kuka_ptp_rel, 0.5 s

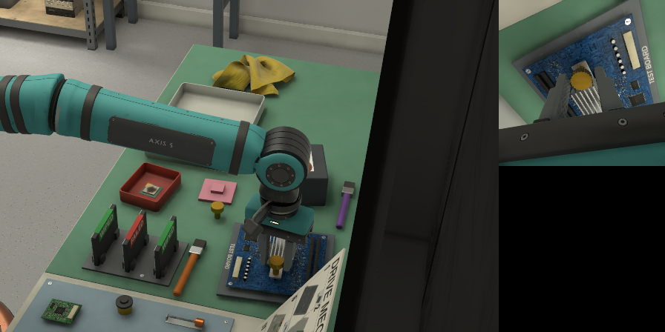R joints -9 20 78 0 81 -76, 853 123 62, 0 0 -100, -100 9 0, 33. Camera 1078 -896 1056, -21 77 -60, 96 29 3

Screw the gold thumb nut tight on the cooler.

PTP_REL {A1 0.03, A2 -0.08, A3 0.13, A4 0.09, A5 -0.36, A6 -52.11}
